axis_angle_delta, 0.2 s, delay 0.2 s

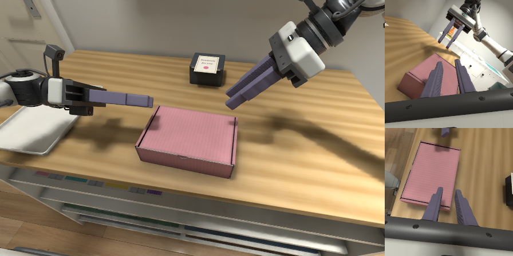R 479 -22 133, -2 61 -79, 100 2 0, 29. L 429 168 135, 11 -99 -8, -73 -13 67, 29. Base. Head 10 48. Camera 148 13 384, 66 12 -74, 17 -98 0

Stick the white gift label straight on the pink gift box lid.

right position: -3.1 -0.7 0.3; rotation: -0.98 -0.02 -0.21 12.5
left position: 5.7 -0.2 -0.8; rotation: -0.25 0.88 0.41 17.3
base: 0.0 0.0 0.0
head: -0.1 -0.2
